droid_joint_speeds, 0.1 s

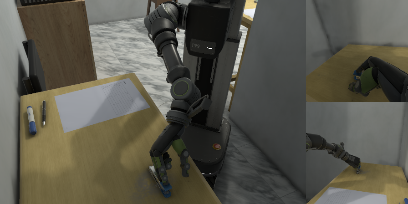R joints 108 -5 44 49 83 36 -45, 722 86 46, 46 54 -70, 72 -69 -6, 24, tips 16 23 114, 18 77 113, 7 50 71, -12 46 63, -26 44 58. Torso joints 575. Camera 1083 180 564, -72 -30 -62, -39 92 0

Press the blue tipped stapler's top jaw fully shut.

[-0.09, -0.04, 0.01, -0.15, 0.03, -0.01, -0.09, 0.71, 0.000, 0.000, 0.000, -0.003, 0.010, -0.003, 0.000, 0.000, 0.000, 0.000, 0.000, 0.000, 0.000, 0.000, 0.000, 0.000]
